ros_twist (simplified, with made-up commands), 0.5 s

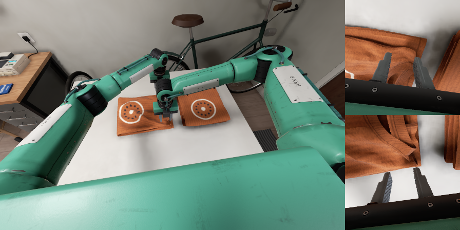R 481 -29 85, 0 3 -100, 0 -100 -3, 39. L 706 -21 85, 0 5 -100, 1 -100 -5, 40. Base. Head -9 56. Camera 127 -11 647, 55 -8 -83, -15 -99 0

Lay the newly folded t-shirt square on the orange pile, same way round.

right_twist: {linear: {x: -0.002, y: -0.020, z: -0.049}, angular: {x: 0.17, y: 0.00, z: 0.00}}
right_gripper: {position: 0.061}
left_twist: {linear: {x: -0.020, y: -0.032, z: -0.049}, angular: {x: 0.17, y: 0.00, z: 0.00}}
left_gripper: {position: 0.062}
cmd_vel: {linear: {x: 0.000, y: 0.000}, angular: {z: 0.000}}
head: {pan: 0.00, tilt: 0.00}
